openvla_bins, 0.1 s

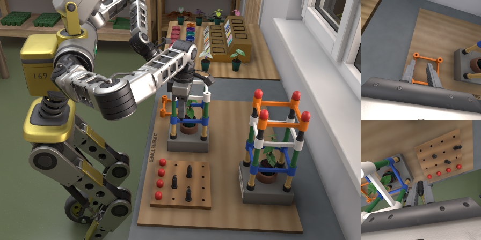R 5 -24 1163, -3 83 56, -17 55 -82, 14. L -28 -179 1530, 65 65 40, -4 56 -83, 30. Base. Camera 854, 3 -83 -56

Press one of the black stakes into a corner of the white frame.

134 111 131 128 128 128 0 128 128 128 128 128 128 69 128 128 128
